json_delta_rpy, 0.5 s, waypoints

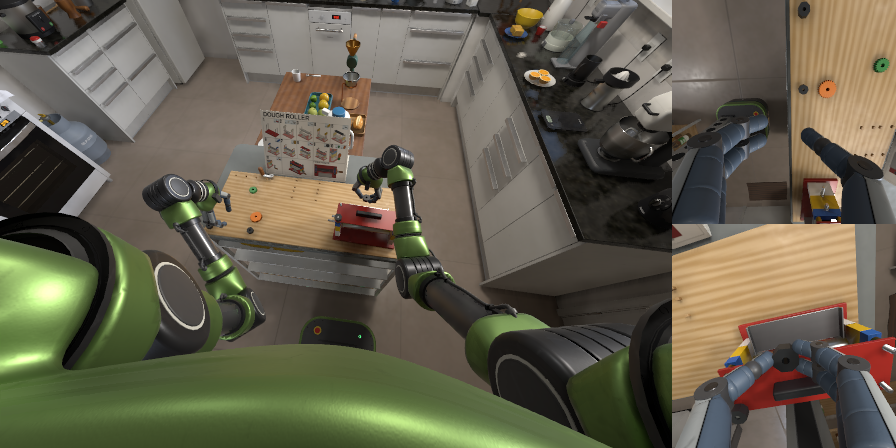R 615 -41 1098, 0 -1 -100, -17 -99 1, 19, tips 0 -19 145, 12 17 146, -12 19 146. L 429 440 1161, 0 -1 -100, 99 -13 0, 36, tips 0 27 145, 12 -26 146, -12 -26 147. Base. Head 8 62. Camera 98 10 1825, 46 6 -88, 13 -99 0

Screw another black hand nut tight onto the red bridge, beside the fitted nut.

{"right": {"position": {"x": -43.7, "y": 86.1, "z": 6.2}, "rotation": {"roll": 0.6, "pitch": 0.1, "yaw": 41.3}, "grip": 0.04, "thumb": {"thumb_x": 0.0, "thumb_y": 10.8, "thumb_z": -3.9}, "index": {"index_x": 0.0, "index_y": -9.0, "index_z": -3.0}, "middle": {"middle_x": 0.0, "middle_y": -8.8, "middle_z": -2.7}}, "left": {"position": {"x": 0.0, "y": 0.8, "z": -0.3}, "grip": 0.28, "thumb": {"thumb_x": 0.0, "thumb_y": 0.3, "thumb_z": 0.0}, "index": {"index_x": 0.0, "index_y": -0.1, "index_z": -0.1}, "middle": {"middle_x": 0.0, "middle_y": 0.6, "middle_z": -0.6}}, "base": {"forward": 0.0, "left": 0.1, "turn_left": 0.0}}
